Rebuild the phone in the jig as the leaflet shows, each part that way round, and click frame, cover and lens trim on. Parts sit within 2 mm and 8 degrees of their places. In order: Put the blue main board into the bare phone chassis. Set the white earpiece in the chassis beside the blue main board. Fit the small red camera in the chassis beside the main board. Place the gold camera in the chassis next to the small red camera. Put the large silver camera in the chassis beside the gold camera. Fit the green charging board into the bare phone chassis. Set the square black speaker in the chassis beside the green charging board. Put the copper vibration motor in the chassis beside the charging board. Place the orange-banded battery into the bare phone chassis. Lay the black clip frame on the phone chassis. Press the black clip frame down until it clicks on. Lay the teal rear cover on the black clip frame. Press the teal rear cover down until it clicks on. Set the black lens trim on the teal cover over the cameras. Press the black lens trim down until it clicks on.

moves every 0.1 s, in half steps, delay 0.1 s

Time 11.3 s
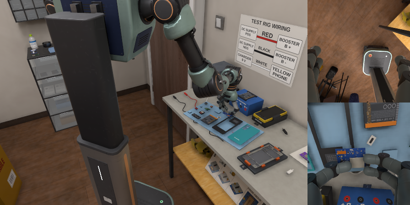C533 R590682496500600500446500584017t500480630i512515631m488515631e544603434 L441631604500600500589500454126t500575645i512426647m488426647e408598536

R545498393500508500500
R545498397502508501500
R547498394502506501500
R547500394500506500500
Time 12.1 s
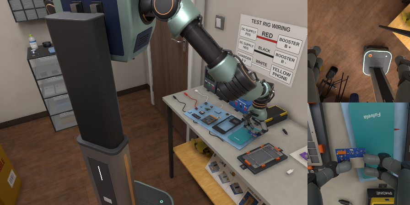C533 R608682453500600501454499589017t500480630i512515631m488515631e558585405 L441631604500600500589500454126t500575645i512426647m488426647e408598536

R537506409500506500500
R530510426498506499500
R525510442
R514512461
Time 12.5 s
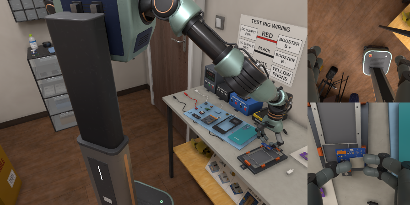C533 R616683436500600501457499591017t500480630i512515631m488515631e561579401 L441631604500600500589500454126t500575645i512426647m488426647e408598536

R508510477500502500500
R502508489
R498504496
hold
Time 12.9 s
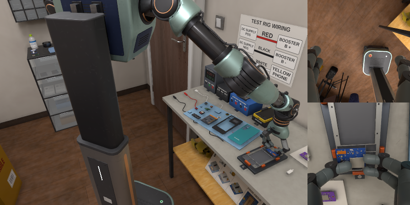C533 R619686429499600500459500591017t500480630i512515631m488515631e561580402 L441631604500600500589500454126t500575645i512426647m488426647e408598536

R498498499
R498498499
hold
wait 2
R497502501501498498500
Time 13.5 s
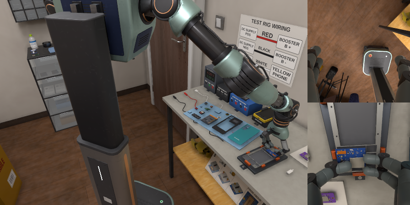C533 R619687429500600500459500591017t500480630i512515631m488515631e561581403 L441631604500600500589500454126t500575645i512426647m488426647e408598536

R497506501
R497508501
R498508499
R497506498
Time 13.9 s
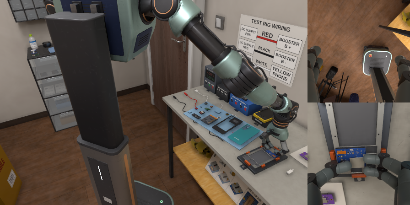C533 R619688429500600500458500591017t500480630i512515631m488515631e560582403 L441631604500600500589500454126t500575645i512426647m488426647e408598536

R497504501
hold
hold
hold
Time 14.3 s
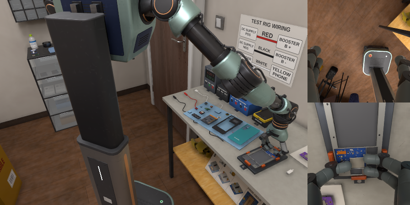C533 R619690429500600500459500591017t500480630i512515631m488515631e560583405 L441631604500600500589500454126t500575645i512426647m488426647e408598536

Rt500502498i500498499m500498499
Rt500500499i500499500m500499500
Rt500498500i500502500m500502500
Rt500497500i500503500m500503500
Rt500496500i500505500m500505500
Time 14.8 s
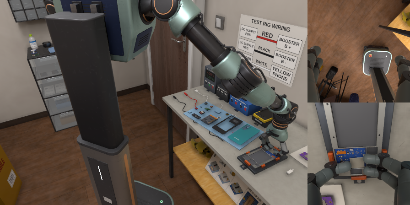C533 R619690429500600500459500591018t500479630i512515631m488515631e560583405 L441631604500600500589500454126t500575645i512426647m488426647e408598536

Rt500498500
Ri500503500m500503500
Rt500501500i500502500m500502500
hold
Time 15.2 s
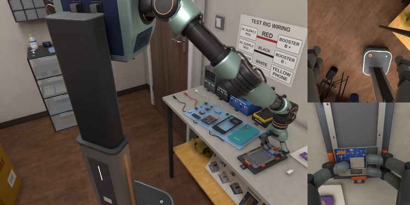C533 R619690429500600500459500591026t500477630i512520631m488520631e560583405 L441631604500600500589500454126t500575645i512426647m488426647e408598536

hold
R498496499
R498492499
R497486498
R497480498
R498478499t500501500
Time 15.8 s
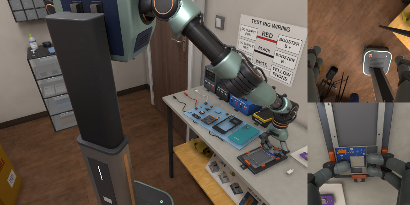C533 R619688429500600500458500591026t500477630i512520631m488521631e560582404 L441631604500600500589500454126t500575645i512426647m488426647e408598536

R498478499
R497482501
hold
hold
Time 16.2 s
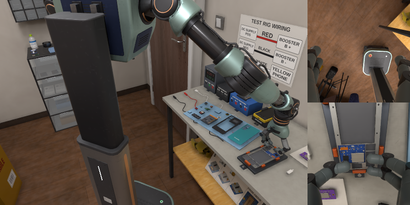C533 R619685429500600500459500591025t500478630i512520631m488521631e561579401 L441631604500600500589500454126t500575645i512426647m488426647e408598536

hold
R493494507
R486488517500504500500
R477484535500506500500
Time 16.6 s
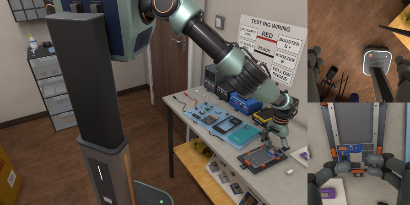C533 R618684430500600501459500591025t500478630i512520631m488521631e561578400 L441631604500600500589500454126t500575645i512426647m488426647e408598536

R468484551500508500500
R460488567500512500500
R452494579500514500500
R447496587500516500500
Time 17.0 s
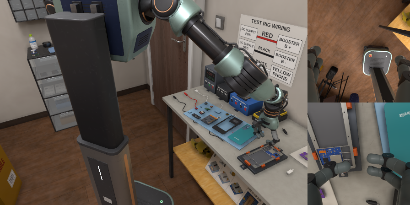C533 R612682442500600500465500594025t500478630i512521631m488521631e561578399 L441631604500600500589500454126t500575645i512426647m488426647e408598536

R442498594500516500500
R444496595500516500500
R443498596500516500500
R443498596500516500500
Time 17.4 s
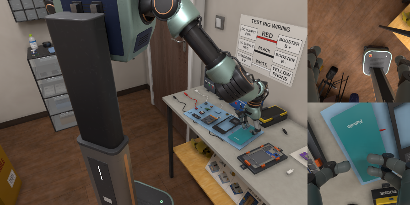C533 R601682461500600500476500597025t500478630i512521631m488521631e555587405 L441631604500600500589500454126t500575645i512426647m488426647e408598536

R444498595500516500500
R444496595500516500500
R443498592502516501500
R447502587502516501500
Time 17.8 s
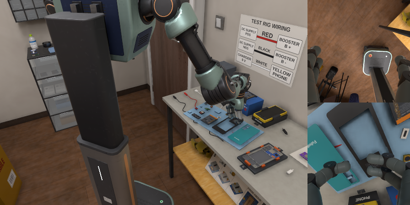C533 R590682481500600500488500599025t500478630i512521631m488521631e547598417 L441631604500600500589500454126t500575645i512426647m488426647e408598536

R451506580500514500500
R457510568500512500500
R467512553500510500500
R478512533
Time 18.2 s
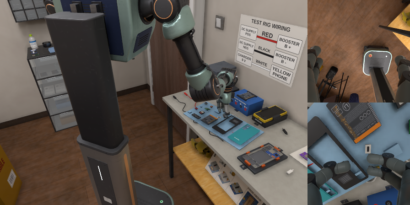C533 R581683497500600500497500600025t500478630i512521631m488521631e539605431 L441632604500600500589500454126t500575645i512426647m488426647e408598536

R488510518501502498500
R494508506
R497504501
R498502499
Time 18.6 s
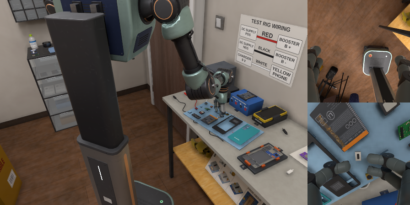C533 R579686501500600500499500600025t500478630i512521631m488521631e536606437 L441631604500600500589500454126t500575645i512426647m488426647e408598536

hold
hold
hold
R499514497t500505500i500495500m500494500
R499528497
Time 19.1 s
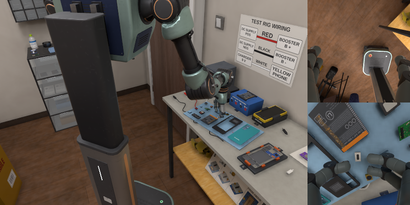C533 R579686501500600500499500600025t500478630i512521631m488521631e536606437 L441632604500600500589500454126t500575645i512426647m488426647e408598536

R498530499i500495500m500494500
R500520500500500500500t500503500i500495500m500494500
Rt500503500i500495500m500494500
R499500497t500503500i500495500m500494500
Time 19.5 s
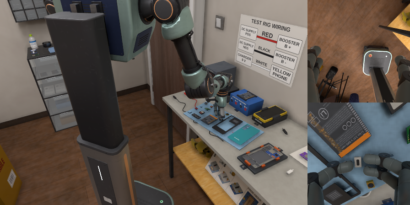C533 R579692501500600500499500600014t500483630i512515631m488514631e536606440 L441631604500600500589500454126t500575645i512426647m488426647e408598536

Rt500504500i500495500m500494500
Rt500504500i500495500m500494500
Rt500500499i500495499m500499499
Rt500501498i500499499m500498498
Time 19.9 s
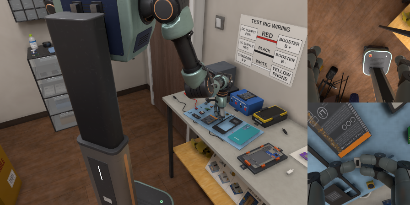C533 R579692501500600500499500600005t500486631i512509631m488509632e536606440 L441631604500600500589500454126t500575645i512426647m488426647e408598536

Rt500504497i500498498m500496497
hold
hold
hold
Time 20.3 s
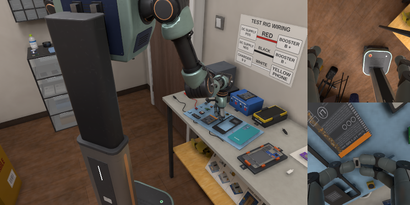C533 R579692501500600500499500600005t500486630i512508631m488508631e536606440 L441632604500600500589500454126t500575645i512426647m488426647e408598536

hold
hold
R498494499
R498490499
R499482497
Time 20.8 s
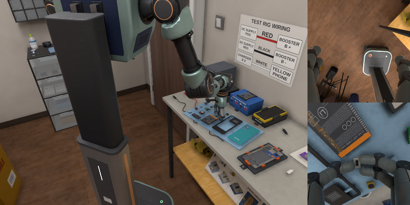C533 R579692501500600500499500600005t500486630i512508631m488508631e536606439 L441631604500600500589500454126t500575645i512426647m488426647e408598536

R499478497
R498476499
R498480499
R498488499
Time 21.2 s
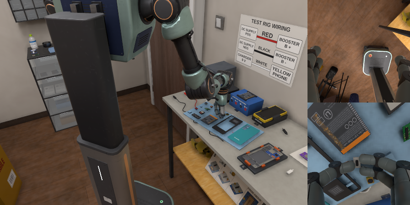C533 R579688501500600500499500600005t500486630i512508631m488508631e536606438 L441631604500600500589500454126t500575645i512426647m488426647e408598536

hold
R498498499
hold
R499498497
R504492491500504500500
R509486482500508500500
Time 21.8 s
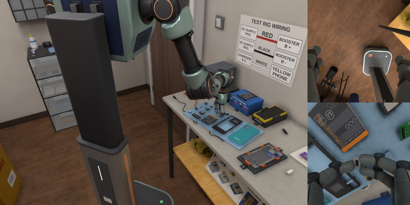C533 R579687501500600500499500600005t500486630i512508631m488508631e536606437 L441632604500600500589500454126t500575645i512426647m488426647e408598536

R519480467500514500500
R530476455500520500500
R538480439500528500500
R544486431500532500500
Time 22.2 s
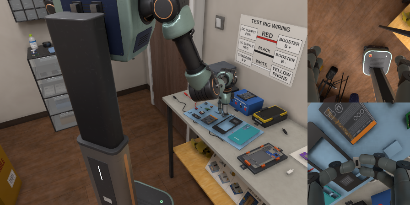C533 R583683495500600500509500600005t500486630i512508631m488508631e540604431 L441632604500600500589500454126t500575645i512426647m488426647e408598536

R550492422500536500500
R552496419500536500500
R554498416500538500500
R553498417500538500500
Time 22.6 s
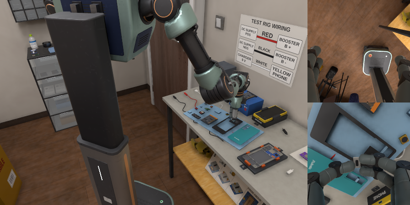C533 R593682480500600500533500594005t500486630i512508631m488508631e548598419 L441631604500600500589500454126t500575645i512426647m488426647e408598536

R554498416500540500500
R552498415500538500500
R552498415500538500500
R553498417500538500500
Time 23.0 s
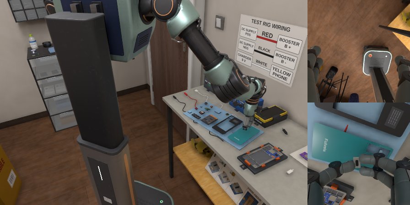C533 R604682463500600500558500582005t500486630i512508631m488508631e555589409 L441631604500600500589500454126t500575645i512426647m488426647e408598536

R554500416501540498500
R552500419501538498500
R548504421500536500500
R545508429500532500500
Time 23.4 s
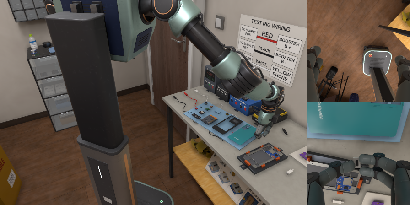C533 R615682446500600500578500563005t500486630i512508631m488508631e560582404 L441631604500600500589500454126t500575645i512426647m488426647e408598536

R535512444500526500500
R529514452499522497500
R518514469499514497500
R511514481498508499500
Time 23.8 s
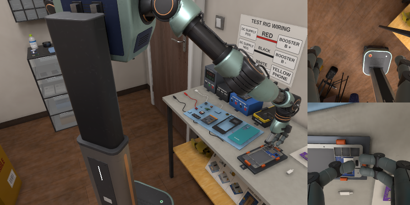C533 R623685433500600500589500546005t500486630i512508631m488508631e562581406 L441631604500600500589500454126t500575645i512426647m488426647e408598536

R501510491500504500500
hold
R497500498
hold
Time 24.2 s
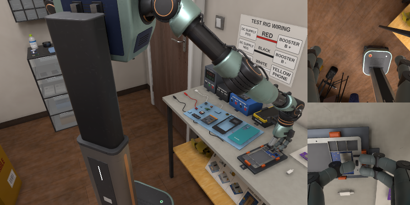C533 R624687430500600500591500542005t500486630i512508631m488508631e562583409 L441631604500600500589500454126t500575645i512426647m488426647e408598536

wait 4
R497496501
hold
hold
hold
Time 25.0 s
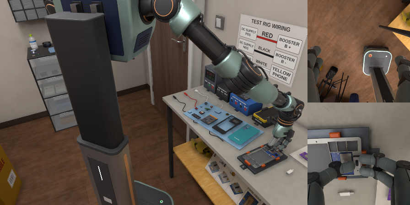C533 R624687430500600500591500542005t500486630i512508631m488508631e562583409 L441631604500600500589500454126t500575645i512426647m488426647e408598536

R498498499
R498500499
R497502501
hold
R498500499
hold
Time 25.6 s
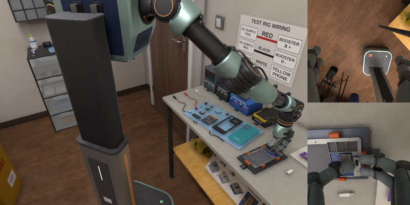C533 R624688431500600500591500542005t500486630i512508631m488508631e562583410 L441631604500600500589500454126t500575645i512426647m488426647e408598536

hold
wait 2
R496496499500502500500
hold
R497498498t500505497m500497499
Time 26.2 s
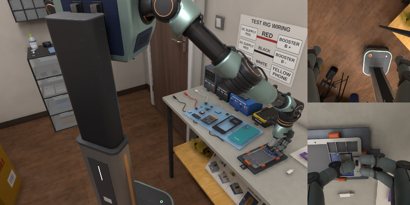C533 R624688431500600500591500542005t500486630i512508631m488508631e562584410 L441631604500600500589500454126t500575645i512426647m488426647e408598536

hold
hold
hold
Rt500502499i500498499m500498499
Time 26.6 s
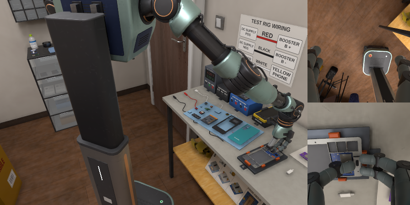C533 R624688430500600500591500541005t500486630i512509631m488509632e562584410 L441631604500600500589500454126t500575645i512426647m488426647e408598536

Rt500499500i500499500m500499500
Rt500498500i500502500m500502500
Rt500497500i500503500m500503500
Ri500506500m500507500
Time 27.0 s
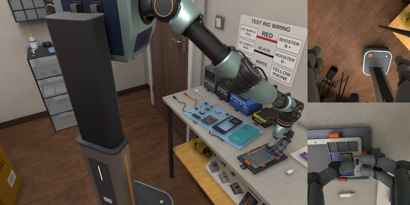C533 R624688430500600500591500541007t500485630i512509631m488509632e562584410 L441631604500600500589500454126t500575645i512426647m488426647e408598536

Rt500499500
Ri500503500
Rt500501500m500502500
hold
hold
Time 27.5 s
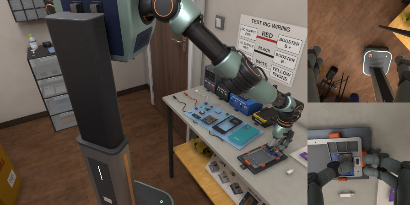C533 R624688430500600500591500541014t500484630i512514631m488515632e562584410 L441631604500600500589500454126t500575645i512426647m488426647e408598536

R498496499
R497492501
R497488501
R498484499m500499500
R498482499m500499499
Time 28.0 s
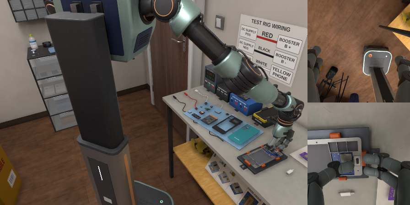C533 R624687431500600500591500541013t500484630i512514631m488515632e562583409 L441631604500600500589500454126t500575645i512426647m488426647e408598536

R497482498
R496486499
hold
hold
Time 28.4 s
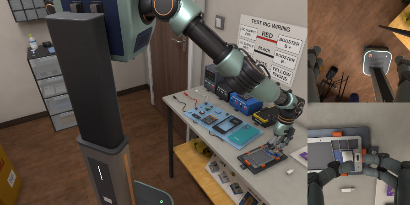C533 R624684430500600500591500541013t500484630i512514631m488514631e563581406 L441631604500600500589500454126t500575645i512426647m488426647e408598536

R498496499
hold
R495494504t500494500i500506500m500506500
R488490511
R477486523500498500500
R466484537
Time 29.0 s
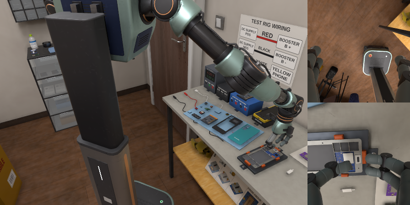C533 R624684432500600500591500541021t500480630i512518631m488518631e563580405 L441631604500600500589500454126t500575645i512426647m488426647e408598536

R454486554500496500500
R443492568500496500500
R434496576500496500500
R430498583500496500500
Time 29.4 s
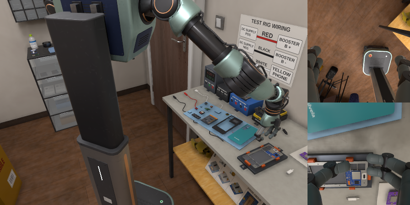C533 R614682444500600500590500544025t500478630i512520631m488520631e561580402 L441631604500600500589500454126t500575645i512426647m488426647e408598536

R427496588500496500500
R428496586502496501500
R428498586502494501500
R429498585500494500500
